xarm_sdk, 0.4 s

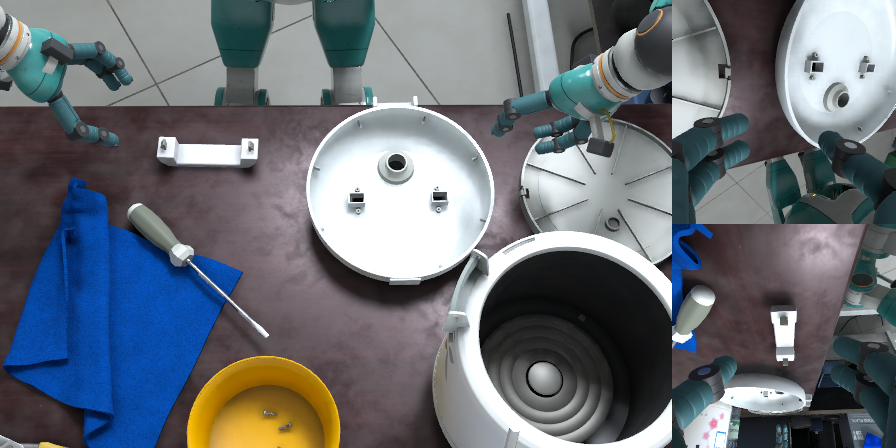R 390 -224 123, 1 57 -82, -100 1 0, 72, tips 0 -45 145, 12 45 147, -12 44 146. L 430 303 122, -7 -46 -89, 5 -89 46, 52, tips 0 35 146, 12 -34 147, -12 -34 147. Camera 988 32 1028, -43 3 -90, 2 100 2
right.set_servo_cartesian([390.3, -223.6, 123.0, -179.7, 35.0, -90.5])
right.set_gripper_position(487)
right.move_thumb(0.0, -45.1, 145.2)
right.move_index(11.5, 44.7, 146.7)
right.move_middle(-11.5, 43.8, 146.1)
left.set_servo_cartesian([430.4, 303.3, 122.1, 152.8, 4.9, 0.8])
left.set_gripper_position(352)
left.move_thumb(0.0, 35.1, 145.7)
left.move_index(11.5, -34.5, 146.7)
left.move_middle(-11.5, -34.0, 146.5)

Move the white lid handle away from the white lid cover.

finish()
